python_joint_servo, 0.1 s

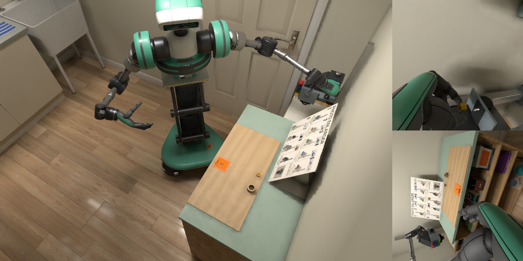R joints -10 37 30 115 115 -89 65, 347 -250 1103, -22 96 16, 71 27 -65, 96, tips 15 -12 123, 21 106 124, 4 106 125, -13 107 122, -28 104 102. L joints -15 68 27 79 21 -70 15, 325 788 983, -42 48 -77, -75 -66 0, 6, tips 16 -32 125, 15 -62 126, 6 -44 65, -10 -42 59, -21 -41 53. Torso joints 317. Base. Camera 1199 -112 2064, -59 8 -81, 19 98 -4
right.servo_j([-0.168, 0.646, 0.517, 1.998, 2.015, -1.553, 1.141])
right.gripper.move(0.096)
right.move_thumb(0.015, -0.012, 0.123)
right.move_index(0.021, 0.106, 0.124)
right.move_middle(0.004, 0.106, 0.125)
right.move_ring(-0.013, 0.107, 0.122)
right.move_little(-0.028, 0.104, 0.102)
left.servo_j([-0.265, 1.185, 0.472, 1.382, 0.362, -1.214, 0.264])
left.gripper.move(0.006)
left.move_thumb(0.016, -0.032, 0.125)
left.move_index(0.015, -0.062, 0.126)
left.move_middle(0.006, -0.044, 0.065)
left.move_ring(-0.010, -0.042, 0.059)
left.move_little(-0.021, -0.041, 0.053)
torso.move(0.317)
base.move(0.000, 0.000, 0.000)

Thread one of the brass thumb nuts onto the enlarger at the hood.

left.servo_j([-0.291, 1.162, 0.494, 1.406, 0.321, -1.224, 0.292])
left.gripper.move(0.000)
left.move_thumb(0.016, -0.037, 0.123)
left.move_index(0.015, -0.058, 0.125)
left.move_middle(0.006, -0.044, 0.067)
left.move_little(-0.021, -0.040, 0.054)
